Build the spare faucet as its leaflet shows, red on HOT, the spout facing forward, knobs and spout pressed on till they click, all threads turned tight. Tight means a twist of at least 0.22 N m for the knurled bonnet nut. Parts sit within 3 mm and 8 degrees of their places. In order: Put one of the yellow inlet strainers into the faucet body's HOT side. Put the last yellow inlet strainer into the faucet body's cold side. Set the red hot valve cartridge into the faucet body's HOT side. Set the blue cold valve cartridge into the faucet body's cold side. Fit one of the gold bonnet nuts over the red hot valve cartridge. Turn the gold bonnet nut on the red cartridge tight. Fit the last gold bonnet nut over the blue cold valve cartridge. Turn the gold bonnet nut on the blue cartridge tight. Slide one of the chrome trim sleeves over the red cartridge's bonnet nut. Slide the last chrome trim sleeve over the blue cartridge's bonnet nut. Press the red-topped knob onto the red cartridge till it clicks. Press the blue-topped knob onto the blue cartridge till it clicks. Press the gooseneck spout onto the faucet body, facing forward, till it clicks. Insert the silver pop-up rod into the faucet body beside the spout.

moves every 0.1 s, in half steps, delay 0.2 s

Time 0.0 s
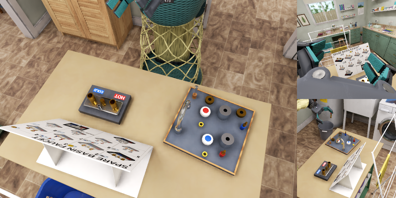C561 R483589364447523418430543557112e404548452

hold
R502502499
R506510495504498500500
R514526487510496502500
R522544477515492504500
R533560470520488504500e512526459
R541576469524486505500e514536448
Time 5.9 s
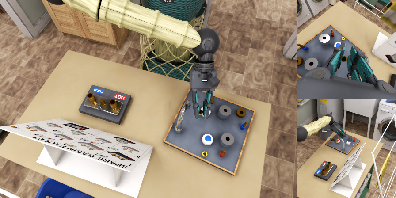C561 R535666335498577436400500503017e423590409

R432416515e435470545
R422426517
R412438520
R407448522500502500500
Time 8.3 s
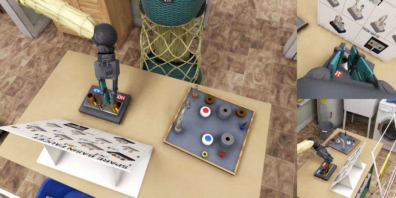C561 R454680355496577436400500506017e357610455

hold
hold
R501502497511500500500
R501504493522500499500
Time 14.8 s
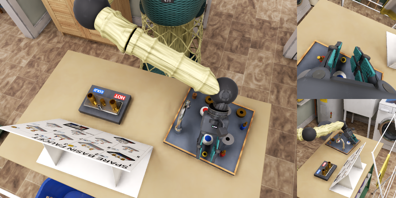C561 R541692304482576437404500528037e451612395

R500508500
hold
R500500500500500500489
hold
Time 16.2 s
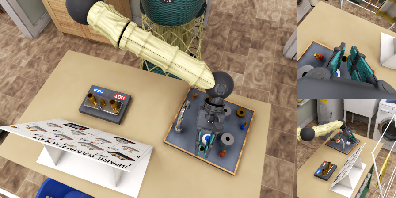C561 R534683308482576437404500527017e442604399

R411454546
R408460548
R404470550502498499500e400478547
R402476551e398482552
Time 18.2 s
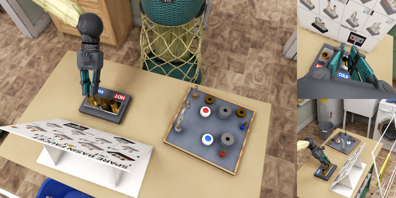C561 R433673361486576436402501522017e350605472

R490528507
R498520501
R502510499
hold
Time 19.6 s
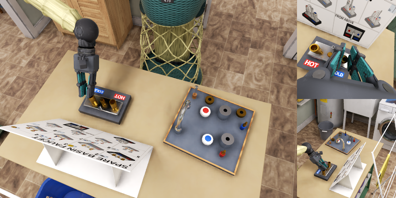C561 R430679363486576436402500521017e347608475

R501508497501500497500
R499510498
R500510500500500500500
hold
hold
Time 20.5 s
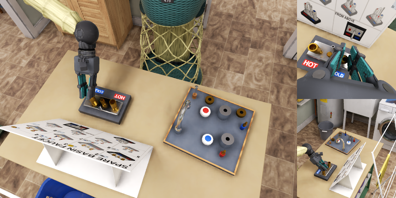C561 R430682363487576436402501521019e347609474

R500500500
hold
hold
hold
R515478493
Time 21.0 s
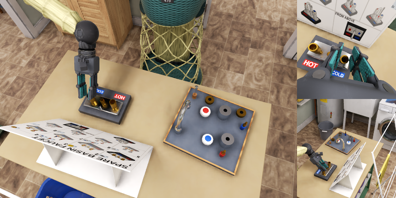C561 R430682363487576436402501521028e347609474

R533460485500498500500
R562460472e532468448
R586468461500498500500e550468421
R598478454e562466409
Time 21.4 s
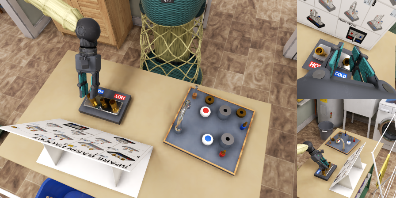C561 R437675360487576436402501520028e351605468

R600484453500498500500e568470408
R600486455498496501500
R600490455
R600492455
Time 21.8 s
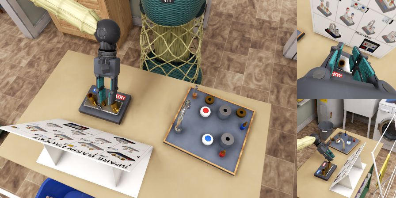C561 R458671349488576436402500519028e366598448

R600494453500498500503
R598496454
R599496456
R599496456497498499500e581504435
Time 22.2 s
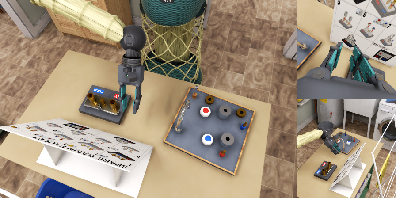C561 R480670339488576436402500518031e385593430

R598498454
R600502453
R600504453500496500500
R600504455
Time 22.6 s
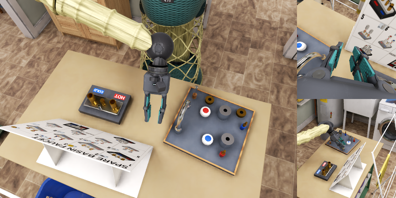C561 R502670329489576436401500517031e404594416

R598504454
R598508454497498499500
R599510456
R597514457498498501500
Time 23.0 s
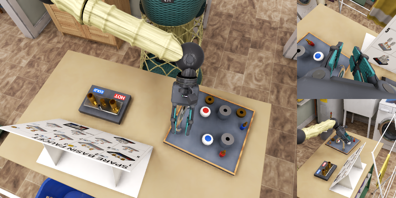C561 R524672318490576436401500516031e425596406

R596516455498496501500
R594522456
R585526460
R567530468497496499500
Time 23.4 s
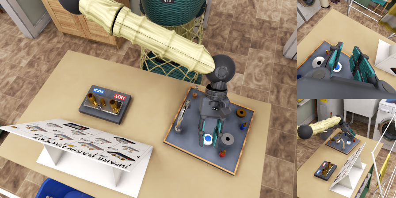C561 R546676309491576436401500514031e447602399

R545530478
R518518487
R503506497
hold
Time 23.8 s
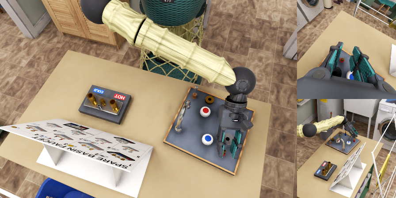C561 R557682303492576435401500513031e458607396

hold
hold
hold
R500500500
hold
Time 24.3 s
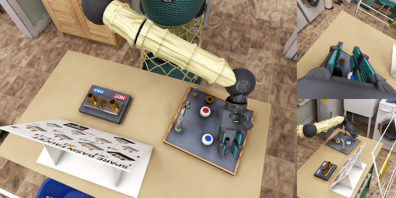C561 R557682303492575435401500512031e458607396

hold
R498500501
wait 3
R501518502
R501536502
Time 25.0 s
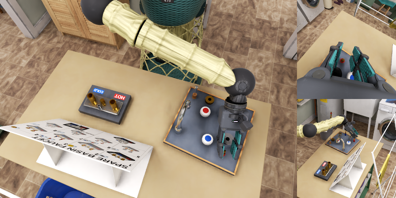C561 R556682303492575435401500512031e458607396

R501544502
R500538500500500500489
R501522502
R501508502
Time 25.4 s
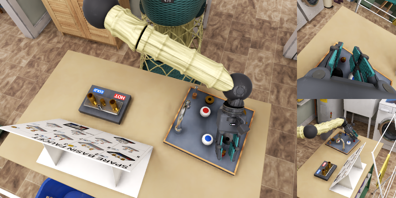C561 R556690304492575435401500512027e458612395

hold
R500500500500500500488
hold
hold
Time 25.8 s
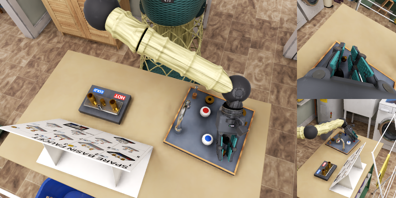C561 R556691304492575435401500512011e458612395

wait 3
R495472504
R486444508
R466426517500498500500e454458514
R446422526e432454520
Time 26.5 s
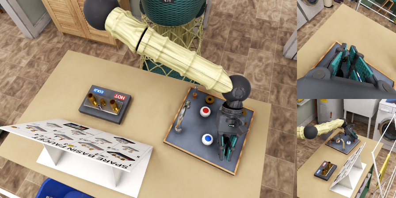C561 R556687304492575435401500512011e456609396

R428430535
R418440541500498500500
R410452545
R404460545
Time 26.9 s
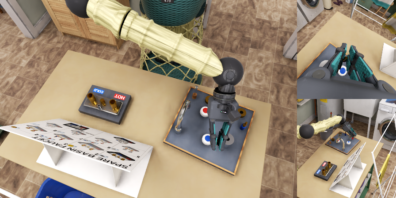C561 R543672310493575434401500511011e439598401

R400468547
R401476549503498501500
R401480549
R399486550
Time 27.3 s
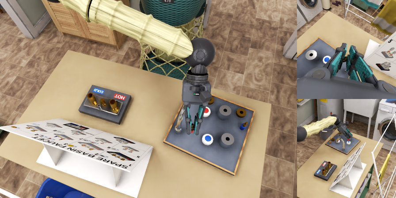C561 R522663321494575434400500510011e417591411

R398490550e400498556
R398494550
R399498548
R399502550500498500500
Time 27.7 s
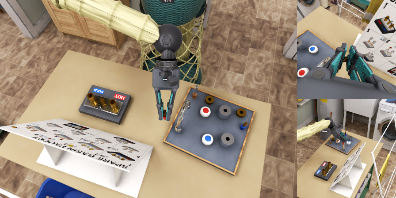C561 R500660332494575434400500509011e395590424

R399506550
R398510550
R403516548503500501500e421528573
R412522544
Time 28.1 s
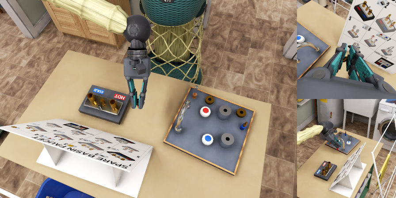C561 R478661343495575434400501508011e375592440

R424528536501498502500
R439530530
R458534523
R473534514502500499500
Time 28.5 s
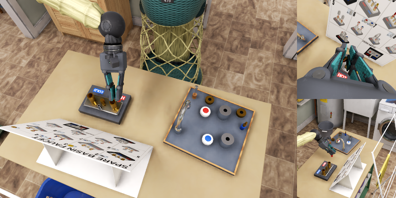C561 R459666352496575434400500506011e361599454

R487530506
R496522502
hold
R503502501
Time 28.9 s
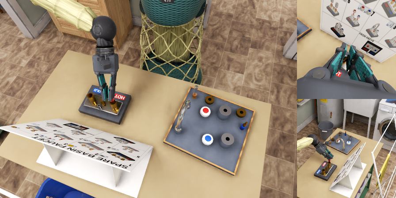C561 R454673354496575434400501506011e358602457

hold
hold
hold
R503504501
R501510502
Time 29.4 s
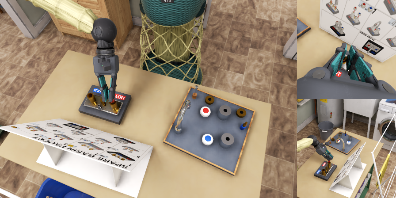C561 R454673354496575435400501507011e358603457

R501512502
R501512502
R501516502
R503522501
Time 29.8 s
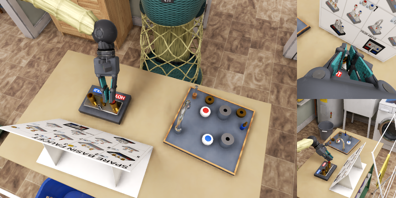C561 R454676355496575434400501507011e358604456

R503526501
R503522501
R501514502
hold
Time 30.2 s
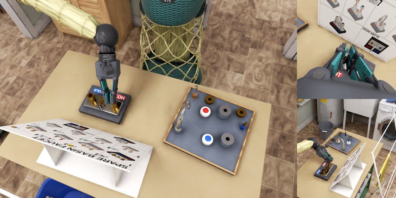C561 R454681355496575434400500507011e358606455

hold
hold
R502498499500500500511
hold
hold
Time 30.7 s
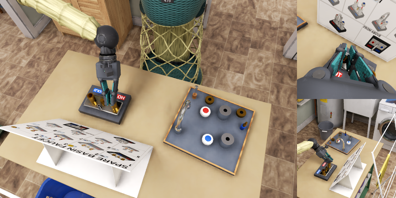C561 R454682355496575434400500507011e358606455

hold
hold
hold
R503470501
R506440499500498500503e499478513
